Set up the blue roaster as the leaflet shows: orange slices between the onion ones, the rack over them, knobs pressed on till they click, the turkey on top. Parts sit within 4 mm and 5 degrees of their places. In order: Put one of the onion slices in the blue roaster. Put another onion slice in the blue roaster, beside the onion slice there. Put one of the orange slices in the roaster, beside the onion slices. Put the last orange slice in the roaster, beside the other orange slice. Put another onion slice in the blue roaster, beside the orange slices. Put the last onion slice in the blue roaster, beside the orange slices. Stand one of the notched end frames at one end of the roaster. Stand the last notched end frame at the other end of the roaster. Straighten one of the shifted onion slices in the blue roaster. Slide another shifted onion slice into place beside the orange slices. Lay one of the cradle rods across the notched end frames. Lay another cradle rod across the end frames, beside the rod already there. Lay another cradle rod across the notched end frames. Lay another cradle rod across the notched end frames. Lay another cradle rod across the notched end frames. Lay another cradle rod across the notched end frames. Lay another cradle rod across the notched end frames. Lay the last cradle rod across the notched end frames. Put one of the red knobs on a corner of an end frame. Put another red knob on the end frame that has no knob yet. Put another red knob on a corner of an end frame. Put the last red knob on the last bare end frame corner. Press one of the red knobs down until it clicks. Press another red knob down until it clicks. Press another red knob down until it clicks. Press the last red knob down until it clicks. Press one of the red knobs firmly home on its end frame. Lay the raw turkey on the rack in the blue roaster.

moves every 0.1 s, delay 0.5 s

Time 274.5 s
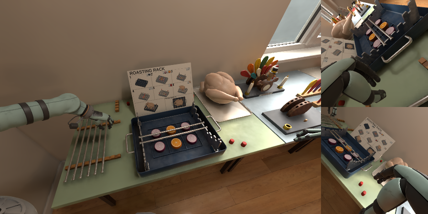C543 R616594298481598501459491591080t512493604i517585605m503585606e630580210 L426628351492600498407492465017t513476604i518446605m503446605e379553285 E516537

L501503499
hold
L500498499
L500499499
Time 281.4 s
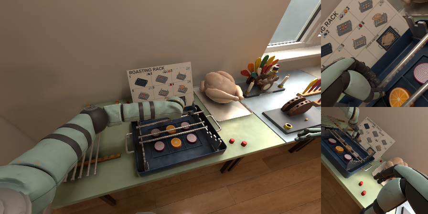C543 R616593297481598501459491591080t512493604i517585605m503585606e630580209 L511630366504600501522500402005t512472605i517455602m504455601e443577318 E516537

L499506499
hold
hold
hold
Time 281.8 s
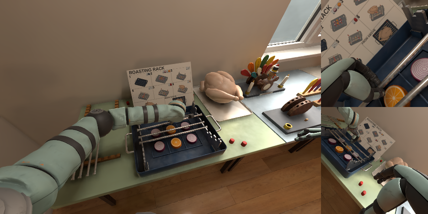C543 R616593297481598501459491591080t512493604i517585605m503585606e630579209 L512637366501600500524500403005t512472605i517455602m504455600e447580317 E516537

Lt500494499i500503499m500501500
Lt500499500i500500501m500500501
L499497499t500501500i500499500m500499500
L498492499t500501500i500498500m500498500
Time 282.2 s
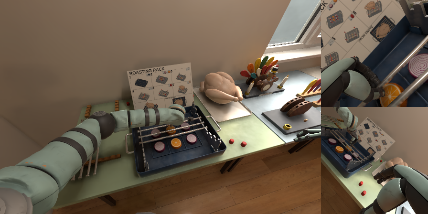C543 R616594297481598501459491591080t512493604i517585605m503585606e630580210 L512642367500600500525500403005t512472605i517455602m504455600e449582317 E516537

L497479498t500502500i500498500m500498500
L494467496500502500500i500498500
L482467491499507501500t501503499i500497501m500497502
L470473486498513501500t501501499i501496502m500495503
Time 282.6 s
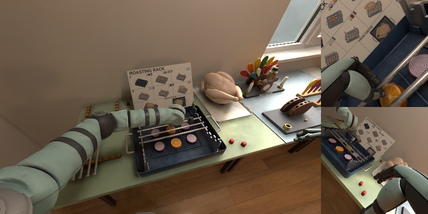C543 R616594297481598501459491591080t512493604i517585605m503585606e630580210 L512642367500600500524500403006t512473605i517454603m504455601e448582317 E516537

L462485483498516501500i501495502m499495503e450487497
L458496482498517501500m499496502
L458501481497518501500
L458502481497518502500i500499500m500498501
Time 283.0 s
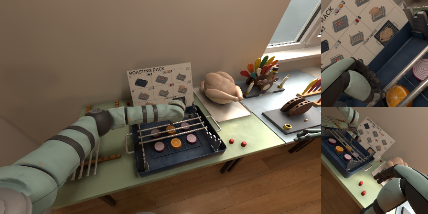C543 R616594297481598501459491591080t512493604i517585605m503585606e629580209 L511634366501600500523500403010t512475605i517452603m504453601e445578318 E516537

L458502482497518502500i500499500
L458501483498518501500
L459501484498518501500
L459501486497517501500
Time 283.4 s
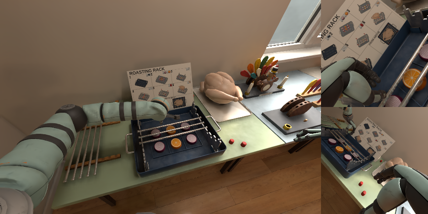C543 R616594297481598501459491591080t512493604i517585605m503585606e630580209 L496627360499600499501499400016t512476604i518447605m503447604e424573317 E516537

L459502488497517501500
L460502490498518501500
L460502492497518501500
L460501494497518502500
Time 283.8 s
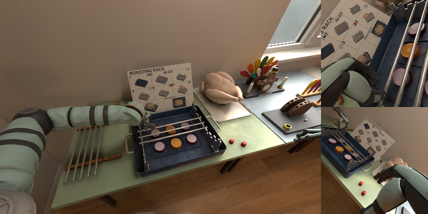C543 R616594297481598501459491591080t512493604i517585605m503585606e630580210 L480628353496600497477496403018t513476604i518446605m503446605e403569308 E516537

L461501496498518502500
L462501499498518501500
L462501501498517501500
L462501502498517501500
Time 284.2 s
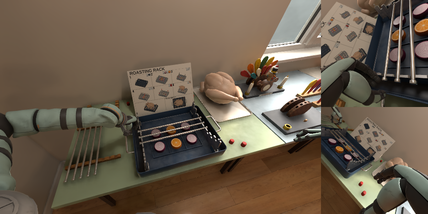C543 R616594298481598501459491591080t512493604i517585605m503585606e630580210 L461629347493600495449493414018t513476604i518446605m503446605e389560297 E516537

L462501503498518502500
L463501504498518502500
L463502503498518501500
L464505503498518501500
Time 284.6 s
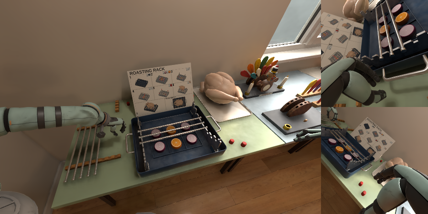C543 R616594298481598501459491591080t512493604i517585605m503585606e630580210 L443631345489599494428488432018t513476604i518446605m503446605e382550289 E516537

L469518502498516501500
L476531501499512501500
L486531501500507501500e506520508
L495523500
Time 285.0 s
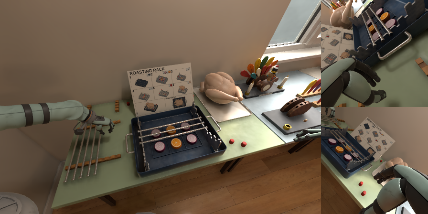C543 R616594298481598501459491591080t512493604i517585605m503585606e630580210 L427631347486599495413485453018t513476604i518446605m503446605e380548286 E516537

L500511499
L500503498
L500499499
hold
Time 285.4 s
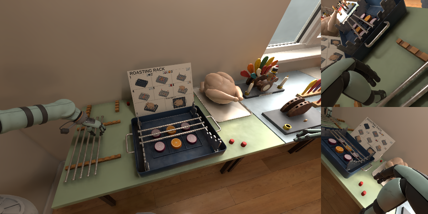C543 R616594298481598501459491591080t512493604i517585605m503585606e630580210 L413640349484599496405484475018t513476604i518446605m503446605e380556287 E516537

hold
hold
L500504499
L500510499
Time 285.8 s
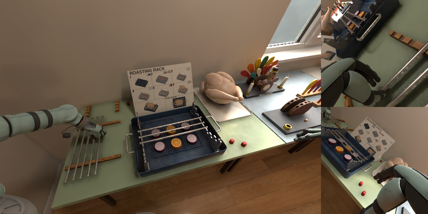C543 R616594298481598501459491591080t512493604i517585605m503585606e630580210 L412646348483599496404483477018t513476604i518446605m503446605e382559288 E516537

L500512500
L499510500
L499505499
hold
hold
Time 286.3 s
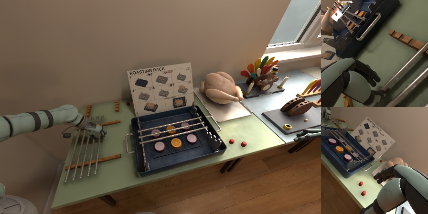C543 R616594298481598501459491591080t512493604i517585605m503585606e630580210 L412647349483599496404483477018t513476604i518446605m503446605e382560288 E516537

Lt500495500i500503500m500504500
Lt501493500i500507498m500507497
L500499500t501492499i500507498m500507497
Lt501491499i500507498m500507497
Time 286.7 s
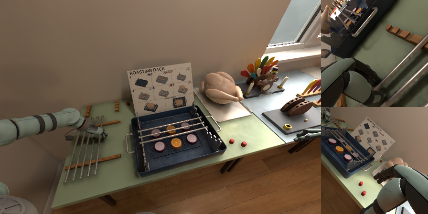C543 R616594298481598501459491591080t512493604i517585605m503585606e630580210 L411652349483599496404483477018t513476604i518446605m503446605e383564289 E516537

Lt501490497i500507497m500506496
Lt500488496i500507497m500506496
Li500507497
Lm501505498
hold
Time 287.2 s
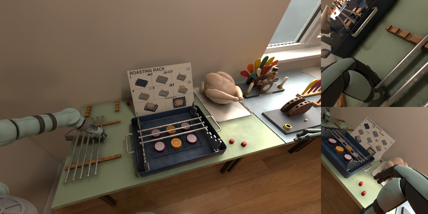C543 R616594298481598501459491591080t512493604i517585605m503585606e630580210 L411652349483599496404483477009t513472604i518450604m503451603e383564289 E516537

hold
L500486499500499500500
L501472499
L505459499500498500500
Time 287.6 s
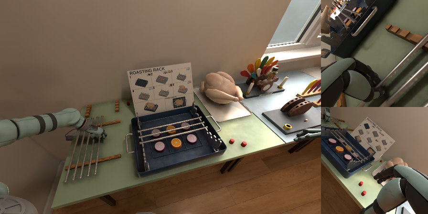C543 R616594298481598501459491591080t512493604i517585605m503585606e630580210 L411652349483599496404483477005t513471605i518454603m503453601e383564289 E516537

L511451500500496499500
L520451502501493499500
L529456504501489499500
L538467505501485498500
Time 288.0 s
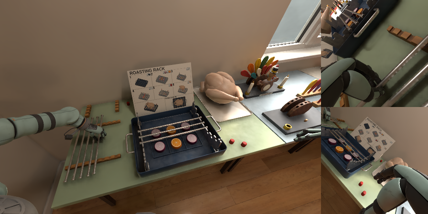C543 R616594297481598501459491591080t512493604i517585605m503585606e630580209 L411649349483599496404483476005t513471605i519454603m504453602e383562289 E516537

L544479505501483498500
L546489505501482498500
L546494505502482497500
L546497505502482497500e514504520
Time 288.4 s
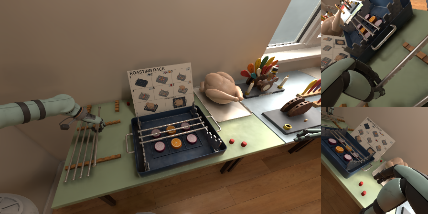C543 R616594298481598501459491591080t512493604i517585605m503585606e630580210 L416632350484599496406484470005t513471605i519454603m504453602e380550286 E516537

L545498503502481498500e516507521
L545498501502481498500e517512521
L544498499502482498500
L544499497502482498500
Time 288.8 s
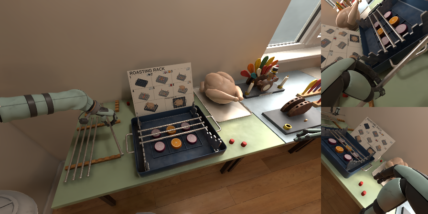C543 R616594298481598501459491591080t512493604i517585605m503585606e630580210 L437622353488599494418486444005t513471605i519454603m504453602e382547289 E516537

L543499496502481498500
L543499494502481498500
L543498492502481498500
L543498489502482498500
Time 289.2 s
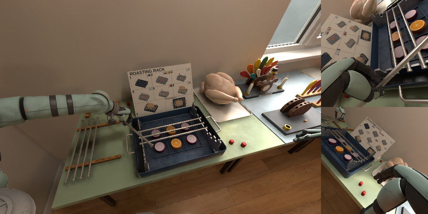C543 R616595298481598501459491591080t512493604i517585605m503585606e630580210 L457623354492599493436490424005t513471605i519454603m504453602e388550297 E516537

L542499488502482498500
L541499487502481498500
L541499485502481498500
L541499484502482498500e551509515
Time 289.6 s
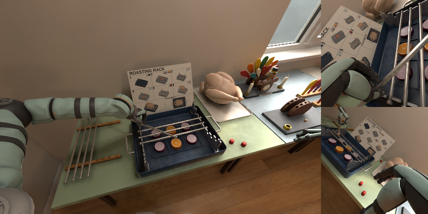C543 R616594298481598501459491591080t512493604i517585605m503585606e630580209 L477623352496600495460494409005t513471605i519454603m504453602e399558307 E516537

L541500485502482498500e553506512
L540503485502482499500
L536508486501484499500
L522515491501490499500
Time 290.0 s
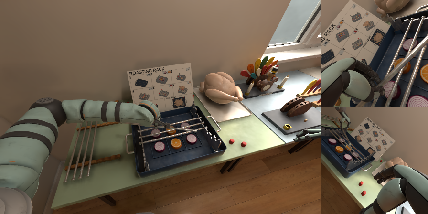C543 R616594297481598501459491591080t512493604i517585605m503585606e630580209 L496623347501600497487497401005t513471605i519454603m504453602e416565316 E516537

L508519495501496499500
L500512498
hold
hold
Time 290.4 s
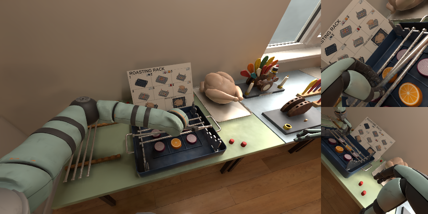C543 R616594297481598501459491591080t512493604i517585605m503585606e629580209 L514625341503600500514500401005t513471605i519454603m504453602e439569321 E516537

hold
L499505500499497501500
L499512501499495503500
L499515501500496503500
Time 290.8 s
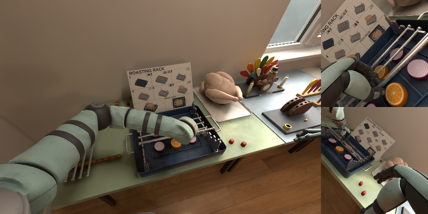C543 R616594297481598501459491591080t512493604i517585605m503585606e629580209 L518631340504600501521501402005t513471605i519454603m504453602e448574320 E516537

L499515500500498501500
L499514499
L498513499
L498507499
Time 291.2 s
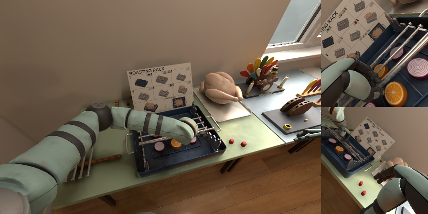C543 R616594297481598501459491591080t512493604i517585605m503585606e629580210 L518633340502600500524500403005t513471605i519454603m504453602e448575320 E516537

hold
hold
L499499499
Lt500491497i499504498m500504498
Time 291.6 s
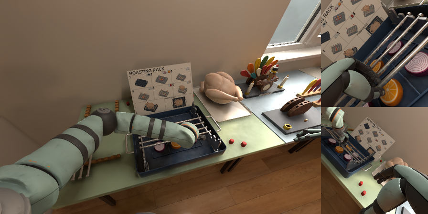C543 R616594297481598501459491591080t512493604i517585605m503585606e629580209 L518641340500600500526500403005t513471605i519454603m504453602e451579318 E516537

Lt500497499i500502499m500501499
L499498499t500501500i500499500m500499500
L499496499t500501500i500499500m500499500
L499492499t500502500i500498500m500498500
L497478499500501500500t500502500i500498500m500498500
L493467500500502500500
L481467501499507500500t500502500i500497502m500497502
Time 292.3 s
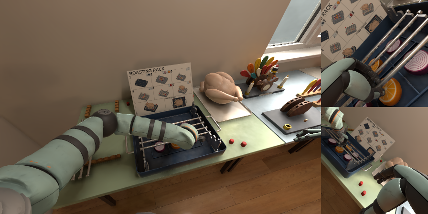C543 R616594297481598501459491591080t512493604i517585605m503585606e629580210 L518642340500600500526500403006t513472605i519453603m504453602e451580317 E516537

L467474501498513501500i499497502m500497503
L458485502498516502500i499497502m500496503
L455496502498517502500i499497501
L455501502498518501500e446490489
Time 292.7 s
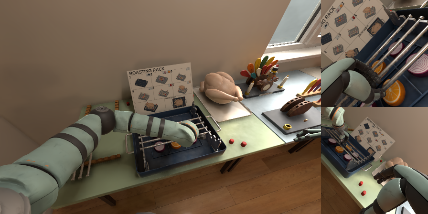C543 R616594297481598501459491591080t512493604i517585605m503585606e629580209 L517636340500600500525500403011t513474605i519451603m504451602e450578318 E516537

L455501502498518501500
L455501502498517501500
L455501502498517501500
L455501502498518502500
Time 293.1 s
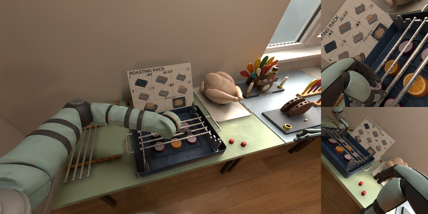C543 R616594297481598501459491591080t512493604i517585605m503585606e629580210 L503627341499600498505498400016t513476605i518447605m504447605e433571320 E516537

L455501502498518501500
L455501502498517501500
L455501502498517501500
L455501502497518501500
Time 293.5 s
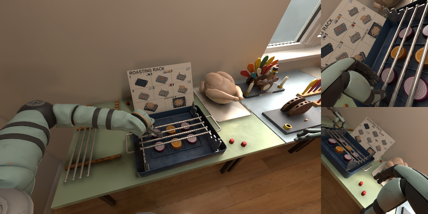C543 R616594297481598501459491591080t512493604i517585605m503585606e630580209 L483628342497600496478496402017t513476605i518446605m504446605e410565313 E516537

L456501502497518501500
L456501502498518501500
L455501502498518502500
L455501502498518502500
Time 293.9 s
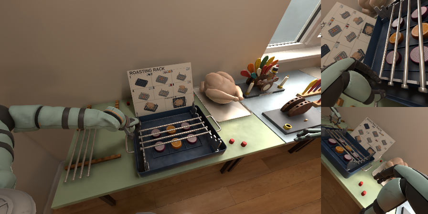C543 R616594297481598501459491591080t512493604i517585605m503585606e630580210 L464629343493600495453493412017t513476605i518446605m504446605e392557301 E516537

L456501502498518501500
L456501502498518501500
L456501501498518501500
L457502501498519501500
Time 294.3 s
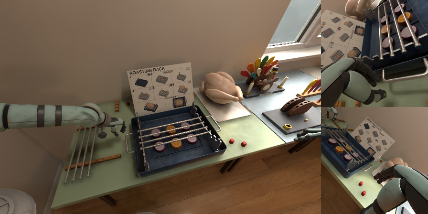C543 R616594298481598501459491591080t512493604i517585605m503585606e630580210 L444630344490599494431489428017t513476605i518446605m504446605e384547291 E516537

L458505501499518501500
L463518501499515501500
L472530500499512501500e505522511
L484530500499507501500
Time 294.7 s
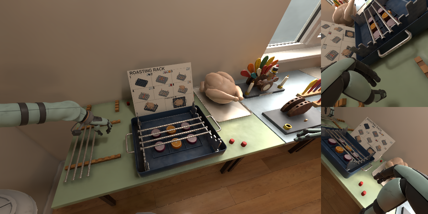C543 R616594298481598501459491591080t512493604i517585605m503585606e630580210 L424631346486599494415485449017t513476605i518446605m504446605e380544286 E516537

L494524500
L499513499
hold
L501498498
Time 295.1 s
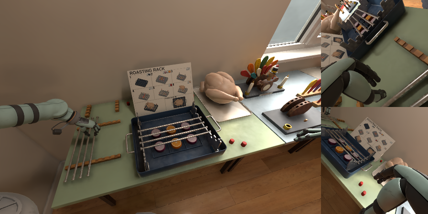C543 R616594298481598501459491591080t512493604i517585605m503585606e630580210 L408635347485599496406484470017t513476605i518446605m504446605e379548285 E516537

hold
L500500499
L500505500
L500509500
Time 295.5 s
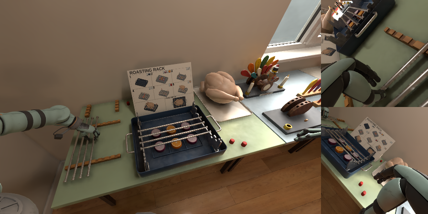C543 R616594297481598501459491591080t512493604i517585605m503585606e630580209 L404646347484599496404483476017t513476605i518446605m504446605e381555288 E516537

L500511500
L500510499
L501505499
hold
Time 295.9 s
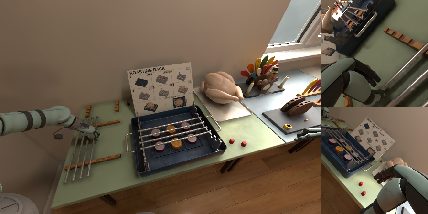C543 R616594297481598501459491591080t512493604i517585605m503585606e630580210 L404647347484599496404483476017t513476605i518446605m504446605e381555288 E516537

hold
hold
L500499499500501500500t501491499i501505499m500507497
Li501507498
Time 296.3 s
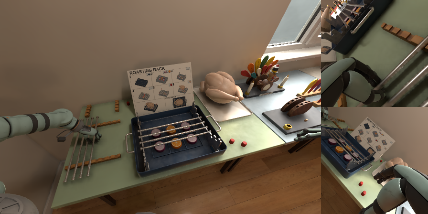C543 R616594297481598501459491591080t512493604i517585605m503585606e630580210 L404651347484599496404483476017t513476605i518446605m504446605e382559289 E516537

Lt501491499i500507498m500507497
L500498499t501489497i499507497m500507496
Lt500488496i499507497
Lt500488496
Lt500488496
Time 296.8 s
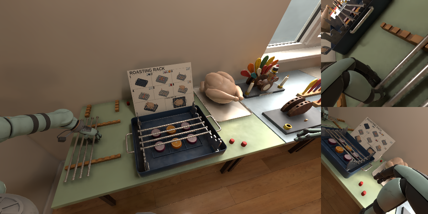C543 R616594297481598501459491591080t512493604i517585605m503585606e630580210 L404652347484599496404483477014t513474605i518447605m504448605e382560289 E516537

hold
hold
L500486499
L502473500501499500500
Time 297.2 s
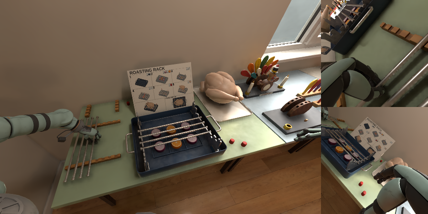C543 R616594297481598501459491591080t512493604i517585605m503585606e630580210 L404652347484599496404483477005t513470605i518453603m504453602e383560289 E516537

L507460501501497500500
L514452502500494500500
L525456505500490499500
L535466508501486498500
L540477510502483498500
L542485511502482498500
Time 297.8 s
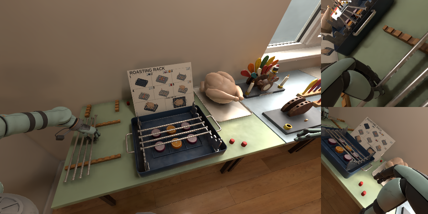C543 R616594297481598501459491591080t512493604i517585605m503585606e630580209 L404647347484599496404483476005t513470605i518453603m504453602e381556288 E516537

L544489511502482497500
L543490510502482497500
L543490509502481498500
L543490510502481498500
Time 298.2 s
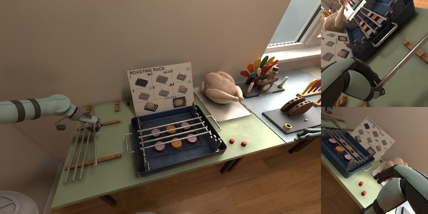C543 R616594297481598501459491591080t512493604i517585605m503585606e630580210 L415629350485599495409484462005t513470605i518453603m504453602e380545286 E516537

L543490510502482498500e518502522
L543490510502482498500
L543490510502481498500
L542492510502481498500
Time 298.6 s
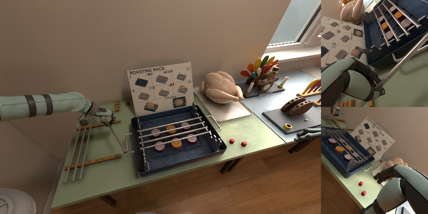C543 R616594297481598501459491591080t512493604i517585605m503585606e630580209 L431625354489599494420488441005t513470605i518453603m504453602e383545290 E516537

L542490510502482498500
L542490510502482498500
L542490510502481498500
L543490510502481498500e539505524
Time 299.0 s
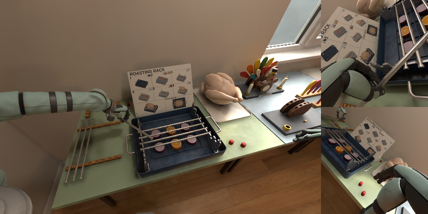C543 R616595298481598501459491591080t512493604i517585605m503585606e630580210 L451623359493600494439491421005t513470605i518453603m504453602e391547300 E516537

L543490510502482498500e544503523
L542491509502482499500
L542490509502482499500
L541494509502482498500
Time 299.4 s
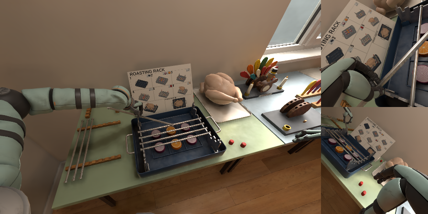C543 R616595298481598501459491591080t512493604i517585605m503585606e630581210 L472619365498600495467495406005t513470605i518453603m504453602e403551310 E516537

L536508508502484498500
L530523506502486499500
L517528503501492499500
L505524500500497499500
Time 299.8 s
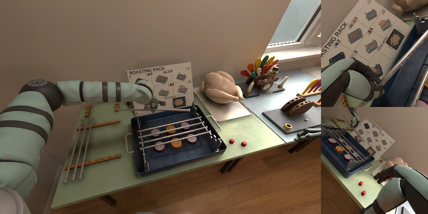C543 R616594297481598501459491591080t512493604i517585605m503585606e630580209 L491615369502600498494498400005t513470605i518453603m504453602e421552319 E516537

L498513499
L497504499
hold
hold
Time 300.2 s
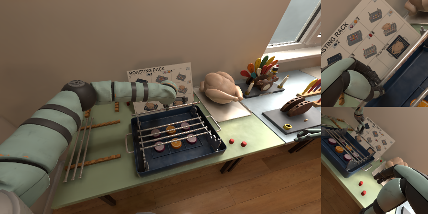C543 R616594297481598501459491591080t512493604i517585605m503585606e629580209 L506617373504600500516500401005t513470605i518453603m504453602e442557323 E516537

L500505499500501501500
L500513500500501502500
L499515500500501502500
L499514499
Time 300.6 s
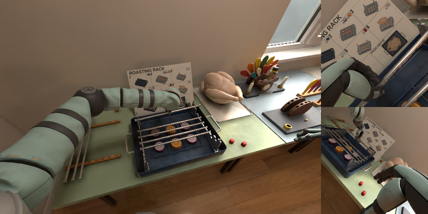C543 R616594297481598501459491591080t512493604i517585605m503585606e630580209 L509626374504600501521500402005t513470605i518453603m504453602e445561322 E516537

L499514498e507507498
L499514498500500500500e507507498
L498512499
L498511499
